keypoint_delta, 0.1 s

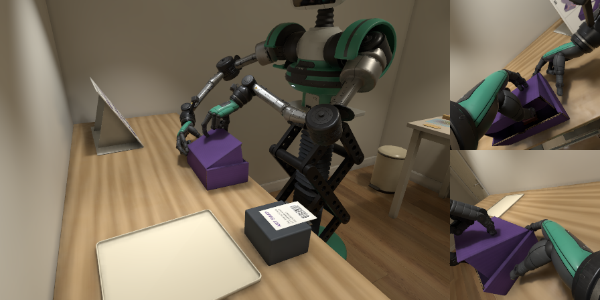R -108 416 994, 63 52 -58, -68 1 -73, 96, tips 15 -12 123, 23 106 124, 6 106 125, -10 40 66, -21 39 59. L -36 351 972, -16 98 -7, 90 18 39, 51, tips 15 -14 125, 23 -80 125, 6 -80 125, -10 -40 66, -22 -39 60. Base. Camera 475, 0 39 92, 100 -1 0

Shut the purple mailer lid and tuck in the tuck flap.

R502501500499499501500499500t500500500i501499500m500500500r500500499l501500499 L513510503466496485497492499t500492499i500500500m500500500r500500500l500500500
